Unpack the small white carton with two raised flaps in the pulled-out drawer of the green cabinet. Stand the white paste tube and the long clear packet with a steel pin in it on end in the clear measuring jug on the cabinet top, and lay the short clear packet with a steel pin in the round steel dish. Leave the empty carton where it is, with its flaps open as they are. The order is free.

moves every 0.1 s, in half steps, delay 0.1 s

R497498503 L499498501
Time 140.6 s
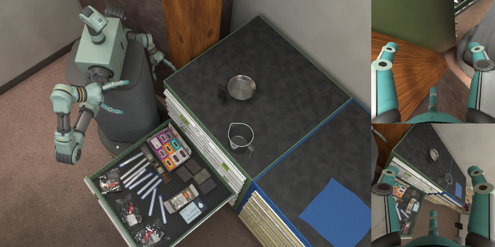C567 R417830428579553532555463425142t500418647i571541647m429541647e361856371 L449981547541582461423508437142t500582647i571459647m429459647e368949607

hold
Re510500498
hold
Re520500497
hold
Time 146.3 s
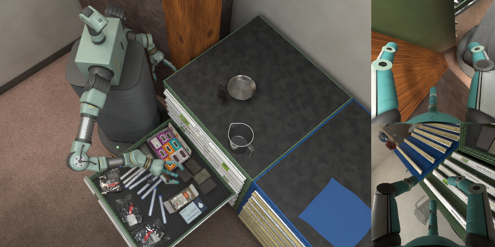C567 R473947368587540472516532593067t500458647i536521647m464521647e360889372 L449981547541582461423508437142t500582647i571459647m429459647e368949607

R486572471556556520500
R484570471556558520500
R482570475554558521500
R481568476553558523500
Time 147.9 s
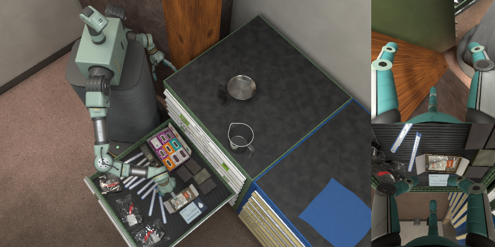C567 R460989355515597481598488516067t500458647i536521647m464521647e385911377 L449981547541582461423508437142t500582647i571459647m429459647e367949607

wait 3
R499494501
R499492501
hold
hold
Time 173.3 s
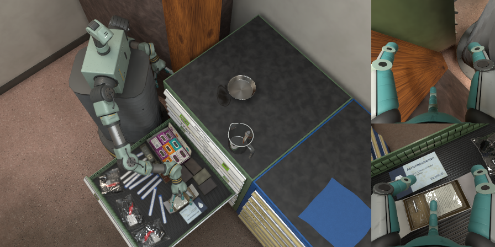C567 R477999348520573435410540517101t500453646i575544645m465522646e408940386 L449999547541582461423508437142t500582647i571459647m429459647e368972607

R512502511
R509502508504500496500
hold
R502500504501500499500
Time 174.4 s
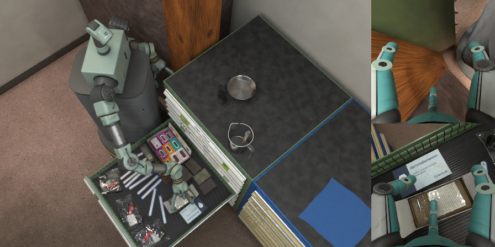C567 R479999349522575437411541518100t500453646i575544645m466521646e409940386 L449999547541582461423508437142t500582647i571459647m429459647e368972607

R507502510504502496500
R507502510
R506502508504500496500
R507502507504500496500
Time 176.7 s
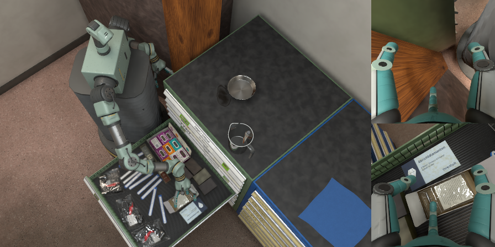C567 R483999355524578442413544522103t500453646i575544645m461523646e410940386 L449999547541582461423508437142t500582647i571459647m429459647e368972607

R490510490524504484500
R490510488532504478500
R488512486535502475500
R487510488533502474500
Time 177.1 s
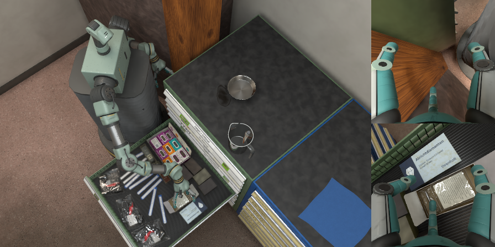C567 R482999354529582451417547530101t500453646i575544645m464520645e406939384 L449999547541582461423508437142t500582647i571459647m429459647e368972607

R488510489529502475500
R491510492525502477500m497504501
R494508494519500483500
R497506497514500485500
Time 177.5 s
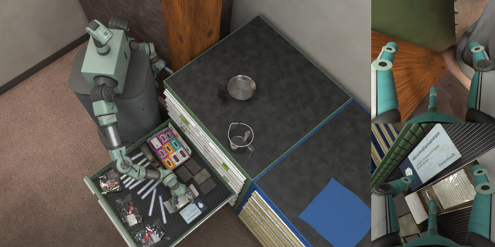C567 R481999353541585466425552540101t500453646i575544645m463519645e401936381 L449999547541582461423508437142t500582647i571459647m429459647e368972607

R499504499508500491500
hold
hold
Ri500499500
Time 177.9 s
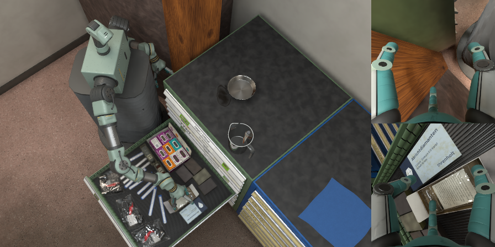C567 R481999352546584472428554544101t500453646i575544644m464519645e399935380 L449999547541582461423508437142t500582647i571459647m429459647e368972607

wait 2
R504502504
R509502505
hold
R506502506i498500501
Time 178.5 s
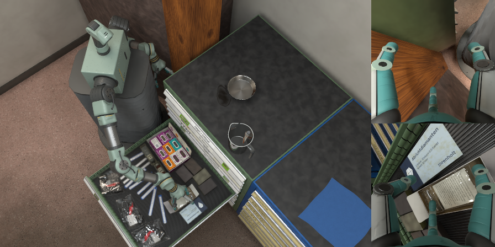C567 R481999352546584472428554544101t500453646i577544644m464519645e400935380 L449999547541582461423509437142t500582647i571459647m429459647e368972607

R506502506497500506500i496499502
R507500507496500513500i493499503
R507498507492500517500i492498504
R509496508486500520500i491498504
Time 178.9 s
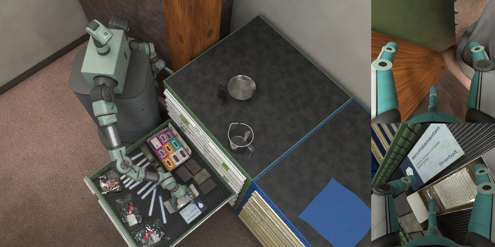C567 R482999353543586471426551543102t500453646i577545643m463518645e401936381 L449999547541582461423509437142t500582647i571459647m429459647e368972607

R509494511481500520500i491497504
R512492514477500522500i492496504
R512492514472498523500
R515492517469498523500i493495503
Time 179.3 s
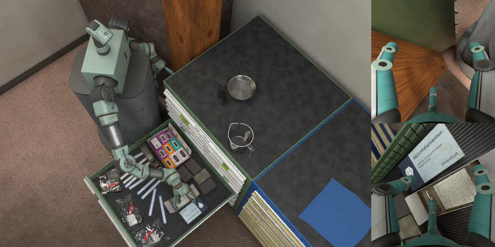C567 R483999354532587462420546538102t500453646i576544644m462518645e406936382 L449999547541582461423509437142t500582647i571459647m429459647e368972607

R515492517468498525500
R515494517469496523500i494495503
R513494515472496521500i493496503
R513494515475496518500i494497503m497504501
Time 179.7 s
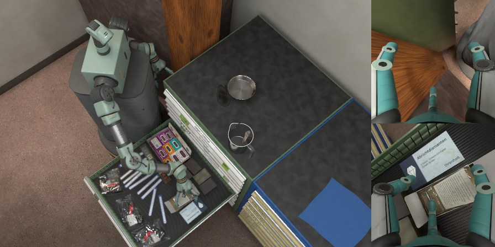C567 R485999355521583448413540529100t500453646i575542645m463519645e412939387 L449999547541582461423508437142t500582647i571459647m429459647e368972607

R512494514479496513500i494499503
R509496511486496509500i495500502
R506498508492498503500i495501502
R503498506i496501501
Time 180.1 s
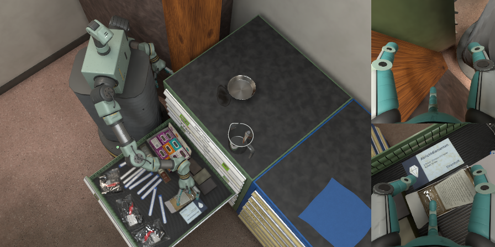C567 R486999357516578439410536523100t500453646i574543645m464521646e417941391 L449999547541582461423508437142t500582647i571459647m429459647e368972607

Ri497501501
R502500504500500500500i498500501
Ri499499500
Ri499498500
Ri500497500
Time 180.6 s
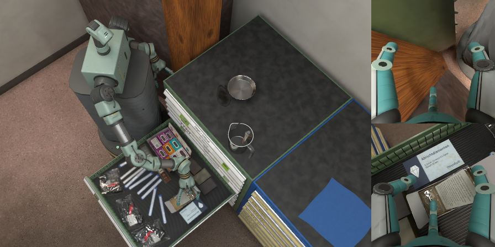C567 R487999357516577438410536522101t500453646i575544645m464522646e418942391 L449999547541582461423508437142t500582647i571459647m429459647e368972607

hold
R502496504i499498501
Ri498499502
R503494506i496499502
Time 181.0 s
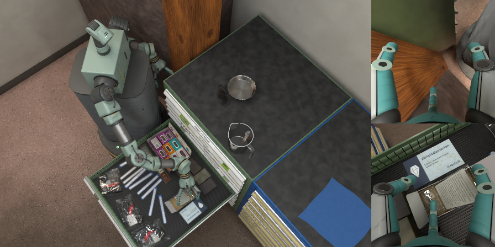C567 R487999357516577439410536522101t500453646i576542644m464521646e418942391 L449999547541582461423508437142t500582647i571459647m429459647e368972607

R503494506i496500502
R503492506i495500502
Ri495501502
R502494504i496501501
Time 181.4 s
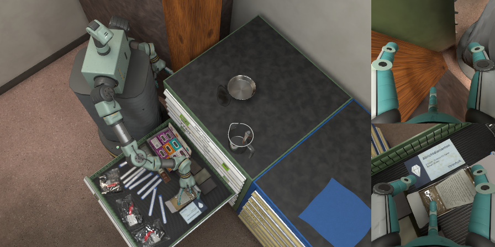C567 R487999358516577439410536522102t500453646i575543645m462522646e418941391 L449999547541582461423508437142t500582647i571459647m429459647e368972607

Ri498501500
Ri501500499
Ri505499498
hold
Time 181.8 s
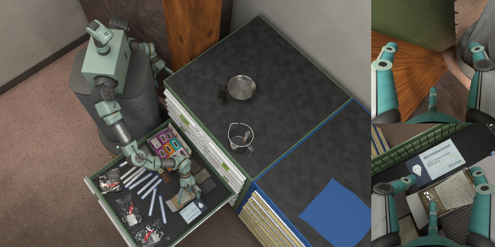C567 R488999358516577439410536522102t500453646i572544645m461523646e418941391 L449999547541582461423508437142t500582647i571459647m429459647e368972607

R499496499i502499499
hold
R497496500504498496500i499500500
R493494502512496487500
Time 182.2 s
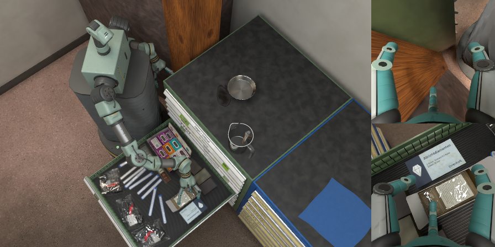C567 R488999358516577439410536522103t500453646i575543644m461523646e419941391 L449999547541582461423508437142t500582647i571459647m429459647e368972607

R487494499522498480500
R483496495530502474500
R483500489533506471500
R483504489535508469500
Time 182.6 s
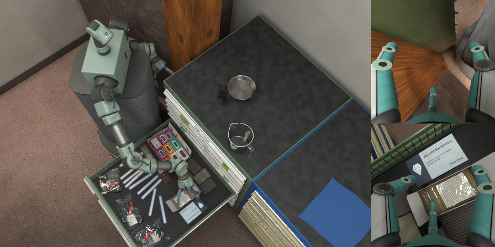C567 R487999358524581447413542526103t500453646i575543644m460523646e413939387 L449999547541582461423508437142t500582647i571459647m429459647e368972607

R486506489535506469500
R484506491530506471500
R487504490525504474500
R491502495519502480500
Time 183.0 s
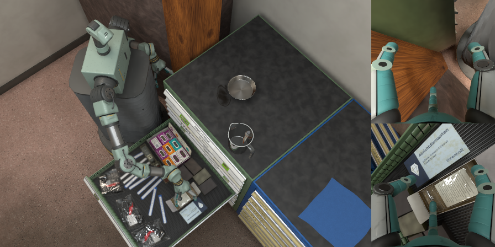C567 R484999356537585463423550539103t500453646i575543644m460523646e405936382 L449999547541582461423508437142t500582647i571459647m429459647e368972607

R494500497514500485500
R500498503
hold
R502496504i499500501
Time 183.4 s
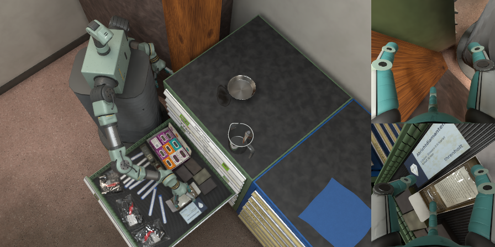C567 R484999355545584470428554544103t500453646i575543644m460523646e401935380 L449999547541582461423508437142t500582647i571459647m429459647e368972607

Ri496499502
R500498503500500497500
R497498500501500496500i496500502
R494500497504500496500i496500502
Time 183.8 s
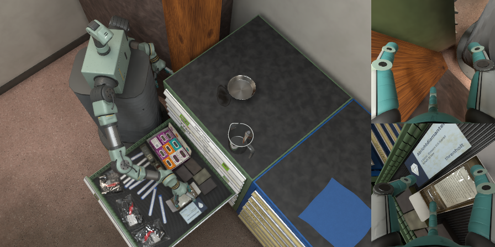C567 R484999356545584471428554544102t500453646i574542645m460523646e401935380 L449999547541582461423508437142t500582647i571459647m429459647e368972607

R494498497504500496500
Ri498501501
Ri500502500
Ri501503499
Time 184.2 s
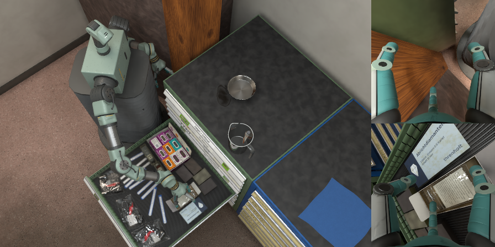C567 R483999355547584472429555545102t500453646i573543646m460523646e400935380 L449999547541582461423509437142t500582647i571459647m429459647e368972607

Ri502502498
Ri503501498
Ri502499499
R496498499501500499500i501499500
R494498497503500497500i500498500
R489498495i499499501
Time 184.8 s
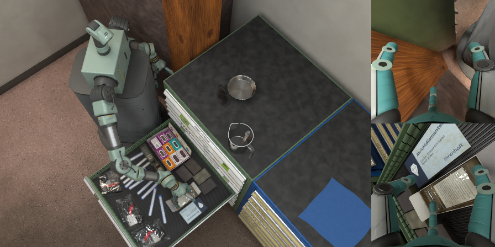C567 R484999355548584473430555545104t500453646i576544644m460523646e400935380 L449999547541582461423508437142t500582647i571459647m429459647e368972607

R486496492
R481496491
R480496489i501500500
R478496488i502501499
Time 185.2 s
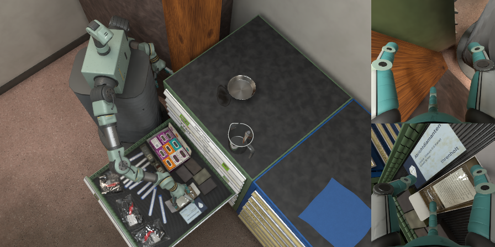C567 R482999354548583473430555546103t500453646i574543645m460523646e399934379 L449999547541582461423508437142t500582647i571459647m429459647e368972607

R481496488
R486496492
R490496496i501501499
hold
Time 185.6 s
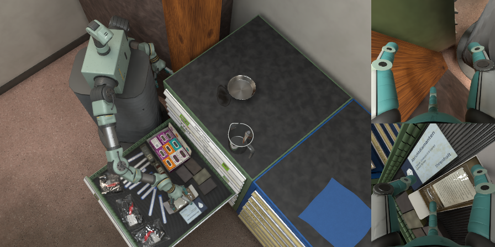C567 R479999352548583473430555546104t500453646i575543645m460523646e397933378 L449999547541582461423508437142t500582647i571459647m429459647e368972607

Ri500501499
hold
hold
R500498497i500499500
R503500494501500499500
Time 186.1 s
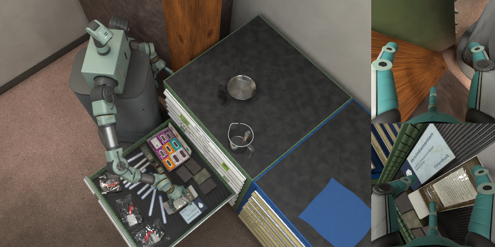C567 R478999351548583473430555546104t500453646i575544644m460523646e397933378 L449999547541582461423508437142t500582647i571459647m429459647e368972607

R506506497497500503500i500499501
R507510501494498506500i499499501
R507508507i500500501
R509504508
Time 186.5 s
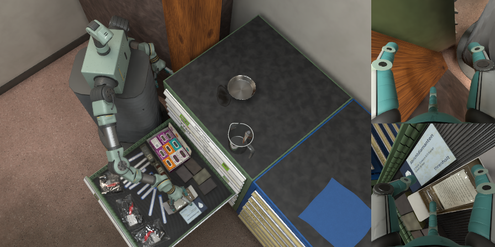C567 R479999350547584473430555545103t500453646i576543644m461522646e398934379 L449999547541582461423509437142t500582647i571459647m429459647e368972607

Ri498500501
R507502507499500501500i496499501
R506502506496500507500
R509500505496500513500i494498502
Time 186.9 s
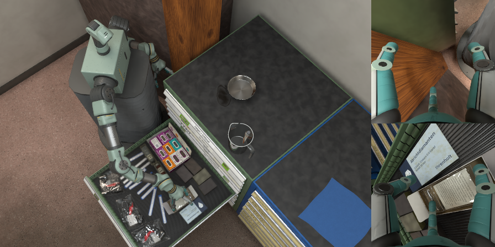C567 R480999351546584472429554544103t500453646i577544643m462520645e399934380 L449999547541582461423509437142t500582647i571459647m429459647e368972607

R510498507492500517500i492497504
R510498510486500520500m498503501
R510496512479500522500i494499503
R510494512475500523500i493498503
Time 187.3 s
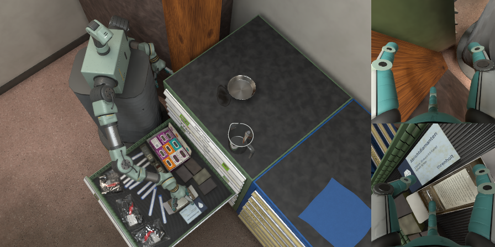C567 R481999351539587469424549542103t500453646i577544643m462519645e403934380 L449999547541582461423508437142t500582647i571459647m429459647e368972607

R513494515472500523500
R515494517469498523500i492497504
R516494518469498523500
R516494518468496522500
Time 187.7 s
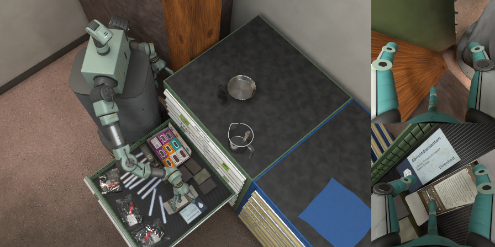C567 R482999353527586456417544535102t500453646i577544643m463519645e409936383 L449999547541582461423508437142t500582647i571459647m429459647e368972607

R516494518471496519500i491496504
R515494517474496516500
R512496514479496513500
R510498512485496510500i492497503
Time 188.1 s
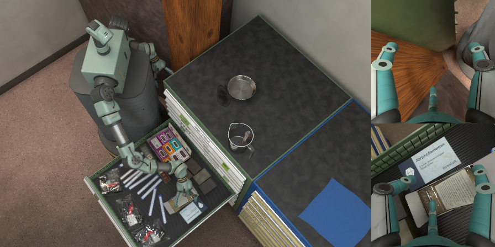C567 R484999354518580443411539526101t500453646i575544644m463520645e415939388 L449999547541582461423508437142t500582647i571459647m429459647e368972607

Ri493497503
Ri494497503
Ri495497503
hold
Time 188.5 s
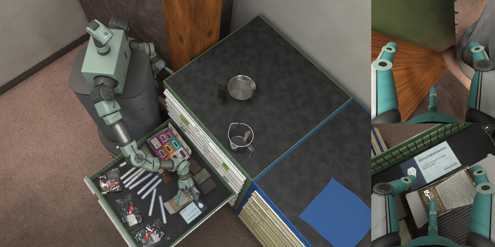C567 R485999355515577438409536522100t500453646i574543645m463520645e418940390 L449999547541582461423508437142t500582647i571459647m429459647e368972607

Ri496498502
hold
Rt500508501i498499501m504499502
Rt500502503i499499500
Rt500502503i500500499
Rt500504502i500500499m501499501
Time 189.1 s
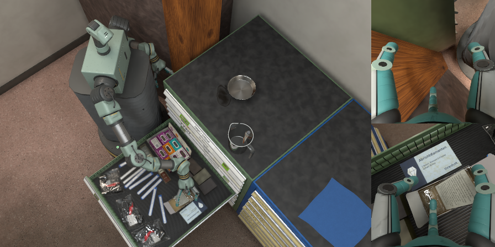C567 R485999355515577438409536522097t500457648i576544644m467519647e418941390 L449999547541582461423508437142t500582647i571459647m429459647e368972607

Rt500507501i499500500m501499501
Rt500509500i497499502m501499501
Rt500509500i496499503m501499501
Rt500509499i496500502m502500500
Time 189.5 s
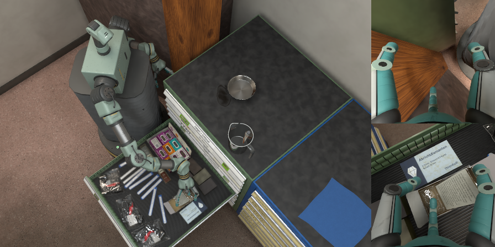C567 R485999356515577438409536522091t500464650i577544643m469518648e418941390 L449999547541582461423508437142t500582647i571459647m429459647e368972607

Rt500509499i495500502m502500500
Rt500509499i494499503m502499501
Rt500509499i496498502m501499501
Rt500509499i498497502
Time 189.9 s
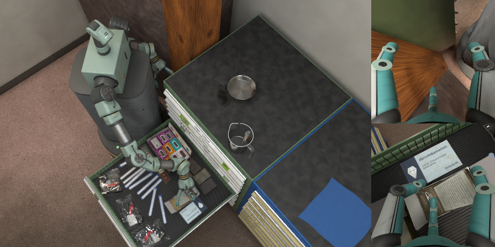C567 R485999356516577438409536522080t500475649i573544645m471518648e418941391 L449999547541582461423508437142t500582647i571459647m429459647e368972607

Rt500509498i501497500
Rt500507498i504497498
Rt500504499i504499498
Ri503502499
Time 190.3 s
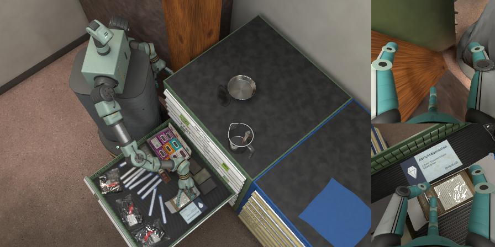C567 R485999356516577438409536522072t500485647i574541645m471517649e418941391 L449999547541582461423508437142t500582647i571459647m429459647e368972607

Rt500490501i481492505m496502498
R499490501t500473500i466483503m488506498
R499486501t500474500i470484502m488506498
R500482500511498491500t500477499i481489497m489506499
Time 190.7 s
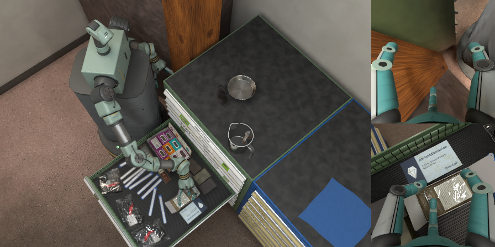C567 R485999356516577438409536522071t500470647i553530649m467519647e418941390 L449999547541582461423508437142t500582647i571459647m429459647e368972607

R499484499522498482500m492504499
R496488496526498478500m496503500
R493496496525500480500m499500500
R491500495519500483500m501499500
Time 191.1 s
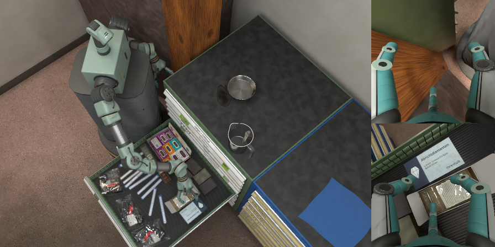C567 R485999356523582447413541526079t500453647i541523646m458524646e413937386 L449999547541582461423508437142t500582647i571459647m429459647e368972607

R493502493517500485500m502499500
R493500496511500491500
hold
hold
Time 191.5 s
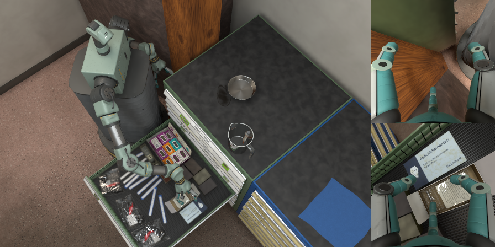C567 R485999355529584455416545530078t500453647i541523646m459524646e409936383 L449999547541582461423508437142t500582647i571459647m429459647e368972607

R499496501
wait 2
Ri514509500
Ri513508500
Ri512507500
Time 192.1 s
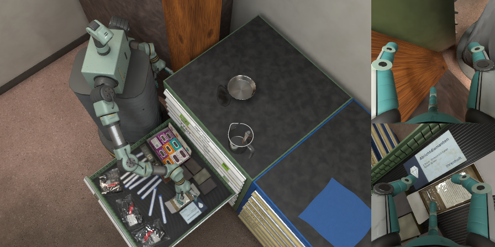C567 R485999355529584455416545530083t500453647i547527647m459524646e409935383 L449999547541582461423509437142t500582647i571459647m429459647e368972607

Ri509505500
Ri507504500
Ri506504500
Ri506503500
